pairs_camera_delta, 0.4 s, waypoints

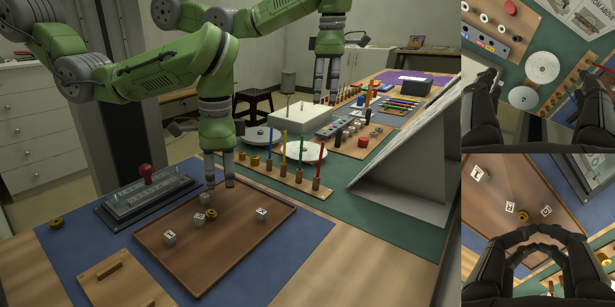R -22 60 545, 3 90 44, -8 -44 89, 0, tips 18 -7 143, 18 6 142, -18 5 142, -18 -7 143. L 247 -166 699, 3 89 46, -25 45 -86, 126, tips 18 74 147, 18 -74 147, -18 -74 147, -18 74 147. Base. Camera 1172, -3 -89 -45

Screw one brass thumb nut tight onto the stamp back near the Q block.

R: position x=-13 y=-21 z=+10 rotation rx=-0.2 ry=-18.6 rz=-8.8 grip=+13 thumb thumb_x=+0 thumb_y=-8 thumb_z=+4 index index_x=+0 index_y=+9 index_z=+4 middle middle_x=+0 middle_y=+10 middle_z=+4 ring ring_x=+0 ring_y=-8 ring_z=+4 | L: position x=+0 y=+0 z=+0 rotation rx=-0.2 ry=+0.4 rz=+0.0 | base forward=+0 left=+0 turn_left=+0.0
